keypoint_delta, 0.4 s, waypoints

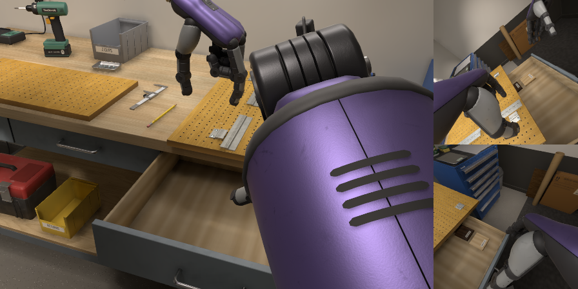R 148 416 449, -27 83 49, 91 39 -16, 168, tips 26 -19 216, 37 182 218, 7 183 219, -22 184 213, -49 181 180. L 0 377 871, -2 100 1, -94 -2 34, 66, tips 26 -19 218, 26 -145 220, 11 -76 130, -17 -70 116, -38 -68 104. Camera 1400, 2 52 85, 100 -4 0

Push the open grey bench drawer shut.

R497551463517444552467509503t500500500i500500500m500500500r500500500l500500500 L500500500496500501504500499t500500500i500500500m500500500r500500500l500500500
